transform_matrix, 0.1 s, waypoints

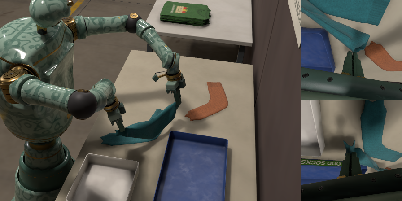R 406 -66 139, 31 13 -94, -40 92 0, 2. L 610 184 138, 25 -6 -97, 20 98 -1, 1. Base. Camera 737 -1333 1200, -14 81 -57, 98 19 4
right matrix: -0.864 -0.399 0.306 0.406 -0.377 0.917 0.133 -0.066 -0.333 -0.001 -0.943 0.139; gripper: 0.002
left matrix: -0.949 0.197 0.248 0.610 0.187 0.980 -0.061 0.184 -0.255 -0.011 -0.967 0.138; gripper: 0.001
base: 0.000 0.000 0.000

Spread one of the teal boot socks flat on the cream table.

right matrix: -0.861 -0.405 0.308 0.397 -0.383 0.914 0.132 -0.058 -0.335 -0.005 -0.942 0.102
left matrix: -0.948 0.197 0.248 0.603 0.188 0.980 -0.061 0.192 -0.255 -0.011 -0.967 0.100; gripper: 0.003
base: 0.000 -0.001 0.000
